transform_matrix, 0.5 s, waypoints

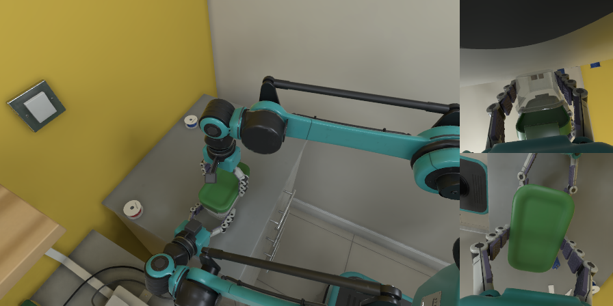R 739 -18 92, 0 1 -100, 100 -1 0, 96. L 741 27 22, -1 -93 -37, 100 -1 0, 76. Camera 510 305 720, 34 -53 -78, -87 -48 -5
right matrix: 0.008 1.000 -0.001 0.739 1.000 -0.008 0.007 -0.018 0.007 -0.001 -1.000 0.092; gripper: 0.096
left matrix: 0.001 1.000 -0.006 0.741 0.375 -0.006 -0.927 0.027 -0.927 -0.001 -0.375 0.022; gripper: 0.076

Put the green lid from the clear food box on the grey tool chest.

right matrix: -0.093 0.996 -0.004 0.737 0.996 0.093 0.005 -0.076 0.005 -0.003 -1.000 0.103; gripper: 0.084
left matrix: 0.000 1.000 -0.007 0.741 0.374 -0.006 -0.927 0.028 -0.927 -0.002 -0.374 0.023; gripper: 0.116
